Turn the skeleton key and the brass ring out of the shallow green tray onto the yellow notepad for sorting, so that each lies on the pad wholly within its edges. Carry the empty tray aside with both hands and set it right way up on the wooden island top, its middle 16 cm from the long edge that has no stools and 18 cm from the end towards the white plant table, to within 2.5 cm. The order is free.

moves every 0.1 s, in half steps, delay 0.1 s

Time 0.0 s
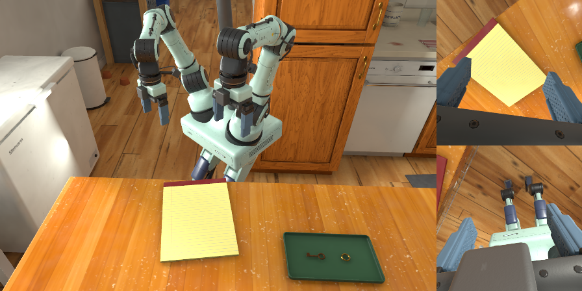C538 R448649476500600500432500574094e449590551 L511626429500600500568500426094e547585492

hold
R499492498 L500492500
R498476499e496478499 L498476499e501482498
R497458497e491454498 L497458497e503462495
R495446497498500501500e485432500 L495446495498500501500e505442497
R495452495e484426500 L497452495500500500500e506438500
R500470500e485444500 L500470500e505454503
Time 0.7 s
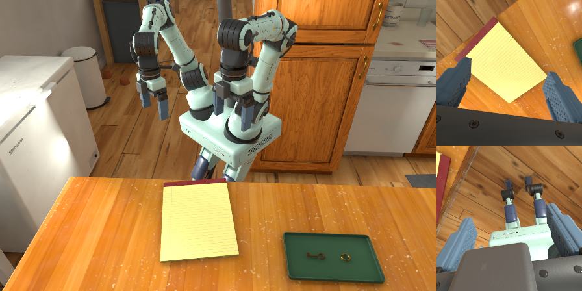C538 R448642475500600499432500574094e448585550 L511620429500600499567500426094e547581491

R505488505502500499500 L505488505e505476503
hold
hold
L503496503500500500500
hold
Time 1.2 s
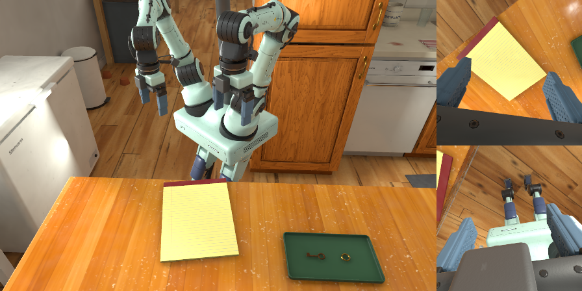C538 R448639476500600500433500574094e446578551 L511616429500600500567500426094e548575492

hold
R499500498 L508510492499504498492
L523524486499508496483
L542548472500516494500
L559568457501522489492
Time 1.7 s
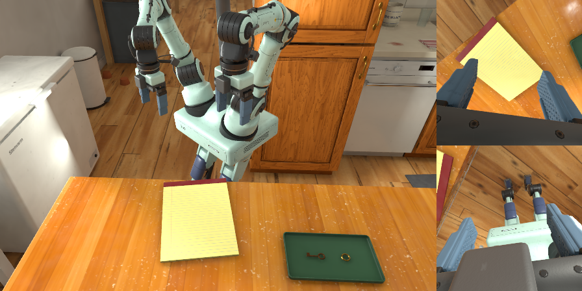C538 R448639476500600500433500574094e446578551 L512618428501600500566499425077e548575491

L576592444503530487500
L592606436502536483492
L602616431502540483500
L605618428501540481491
L604620426503540481500
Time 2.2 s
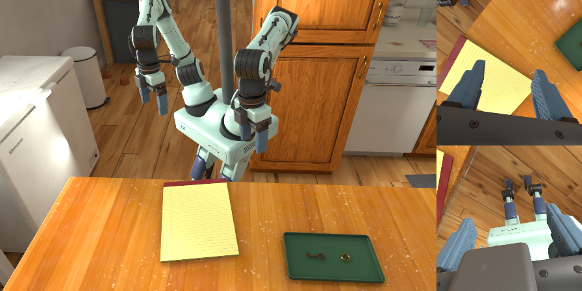C538 R448639476500600500432500574094e446578551 L528636417510599500549495413061e547576487

L606620426505540480492
L604620426507540481500
L602618427507540481492
L599612430507538481500
L594606433506536484500
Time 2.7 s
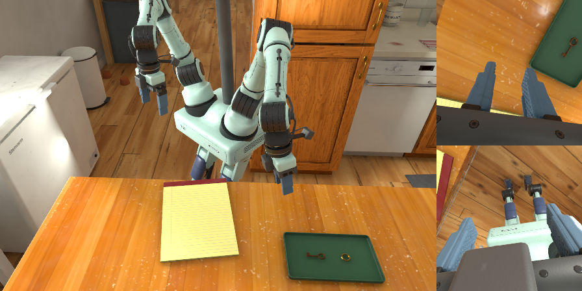C538 R448639476500600500432500574094e446578551 L549661402523597500521495402036e541580473

L581592441507532486500
L567578451505526488500
L550558462504520491500
L534540474502512493500
L519522485501508496500
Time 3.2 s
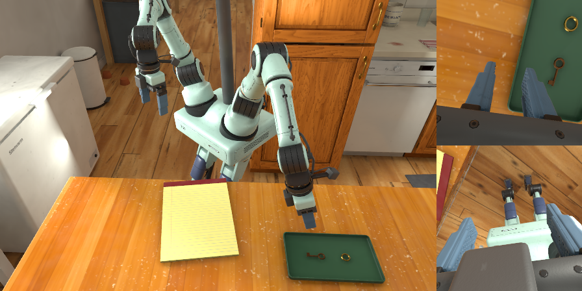C538 R448639476500600500432500574094e446578551 L566680390533595499499500400036e537590457

hold
hold
hold
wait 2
L498506501
L499516502
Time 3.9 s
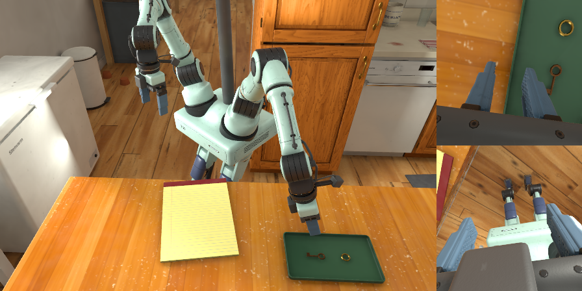C538 R448639476500600500432500574094e446578550 L568683388534594498495500400036e537592454

L499528504
L502534506
L504532514500502500500
L504524524500504500500
L510512537500510500500
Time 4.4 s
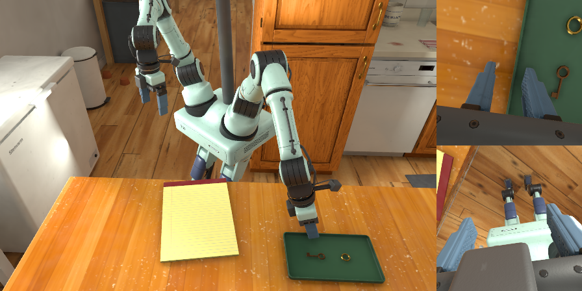C538 R448639476500600500432500574094e446578551 L568688389534594498495500400036e536593453

R502500499500498500494 L516504552500516500500
R512504492499494496500 L524500564501522502500
R529510484497486495492 L528500571500526500500
R553522467493474489500 L530500579500526500500
R578532452488462487494 L531500585500528500500
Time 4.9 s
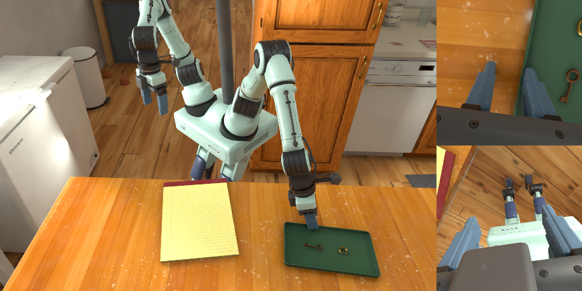C538 R450639475501600500430501572082e446578550 L572689400534594494483500401036e539587460

R603544435485450483500 L532500589500528500500
R623550425480440480494 L535500590500528500500
R633554418476436482500 L535500590502526499500
R637554415474434480494 L532500587502524499500
R639554415470434481500 L531500583502520499500
